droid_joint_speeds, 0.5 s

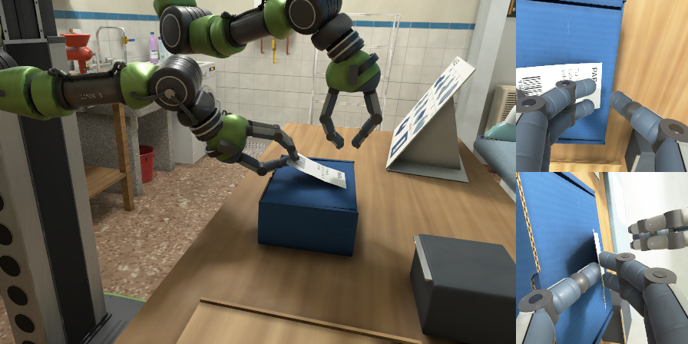R joints -10 -11 109 13 -66 -7, 564 -90 981, 90 34 -29, 33 -5 94, 0, tips 0 -8 145, 12 4 147, -12 6 146. L joints -29 32 72 -21 -68 -147, 666 -57 1014, 4 -2 -100, 100 4 4, 13, tips 0 16 146, 12 -14 146, -12 -14 147. Torso joints 740. Base. Camera 666 -734 1206, -22 90 -37, 97 25 3

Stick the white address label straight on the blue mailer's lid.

[0.03, 0.09, -0.03, 0.04, -0.29, 0.03, 1.00, 0.000, -0.002, 0.002, 0.000, 0.000, 0.000, 0.000, 0.000, 0.000, -0.05, 0.05, -0.27, -0.06, 0.16, 0.14, 0.89, 0.000, 0.000, 0.000, 0.000, 0.000, 0.000, 0.000, 0.000, 0.000, 0.000, 0.000, 0.000, 0.000]
